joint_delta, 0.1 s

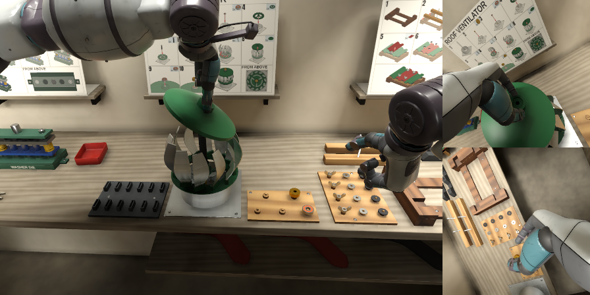R joints 134 69 -87 112 -94 74 -11, 780 -319 200, 65 60 -48, -12 -53 -84, 25, tips 21 26 153, 22 89 155, 9 54 92. L joints 148 28 -91 100 73 -104 94, 769 45 288, -1 6 -100, -88 -48 -2, 21, tips 22 -30 153, 22 -87 155, 9 -56 79. Torso joints 308. Base. Camera 196 -264 574, 75 36 -55, 41 -91 -3

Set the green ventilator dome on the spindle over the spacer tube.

R499501499502497498493501t500501500i499500500m500500500 L501520496519502501499485t502479495i503521495m500500500 B500500500
